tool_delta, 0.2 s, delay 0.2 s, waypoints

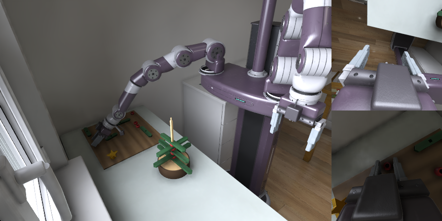R -433 716 893, -69 71 -17, -24 0 97, 37. L 342 408 486, 0 100 0, -58 0 82, 94. Base. Camera 1529, -3 52 85, 100 6 0

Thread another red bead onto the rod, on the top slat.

R497500503500500500500 L499499500500499500500 B500500500
